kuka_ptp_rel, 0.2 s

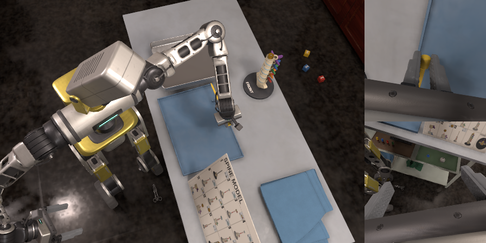R joints -23 55 47 127 -61 93 -74, 283 -287 317, 18 78 -60, 95 3 32, 110. L joints 32 96 -68 118 -118 56 16, 287 469 89, 9 18 -98, -32 -93 -20, 15. Torso joints 471. Base. Camera 646 -107 1477, -33 27 -91, 62 79 1

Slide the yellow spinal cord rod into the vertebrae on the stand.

R: PTP_REL {A1 -0.06, A2 -0.12, A3 0.01, A4 0.03, A5 -0.08, A6 0.03, A7 -0.09}
L: PTP_REL {A1 5.75, A2 8.59, A3 -2.65, A4 3.80, A5 5.01, A6 -3.87, A7 -2.42}
L: GRIP(0.4)
